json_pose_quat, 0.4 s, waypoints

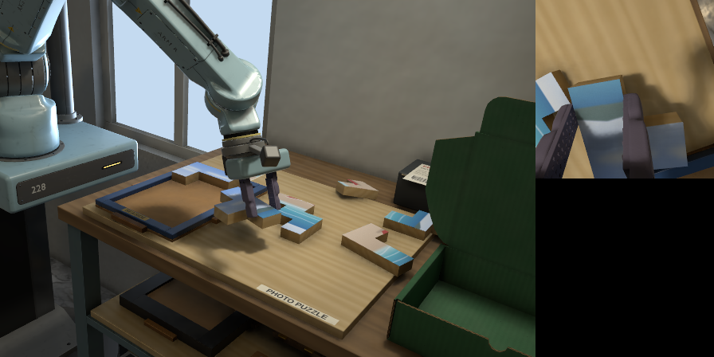R 639 46 86, 36 -10 -93, -26 -97 0, 38. Base. Camera 1070 -578 456, -51 77 -38, 82 57 8
{"arm": {"position": [0.639, 0.046, 0.086], "rotation": [0.025, 0.973, -0.127, 0.191], "gripper": 0.038}, "base": [0.000, 0.000, 0.000]}

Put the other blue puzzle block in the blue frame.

{"arm": {"position": [0.558, 0.088, 0.091], "rotation": [0.087, 0.882, -0.430, 0.171], "gripper": 0.028}}
